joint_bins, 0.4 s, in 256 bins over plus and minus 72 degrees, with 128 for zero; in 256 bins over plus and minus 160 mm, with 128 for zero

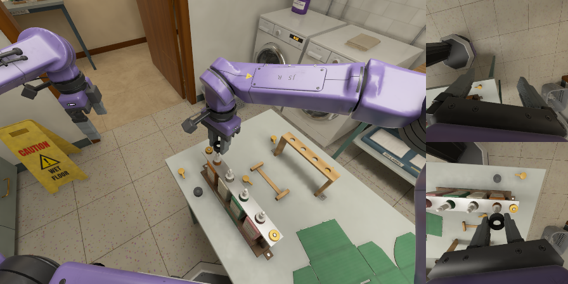R joints 120 10 69 90 94 92 -100, 455 37 222, -1 1 -100, 59 81 0, 32. L joints 151 69 36 102 -35 -112 -11, 465 402 256, 0 0 -100, 95 31 0, 93. Torso joints 799. Base. Camera 125 10 649, 62 8 -78, 13 -99 0

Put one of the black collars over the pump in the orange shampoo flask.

123 127 126 131 124 121 131 60 128 128 128 128 128 128 128 253 128 128 128 128
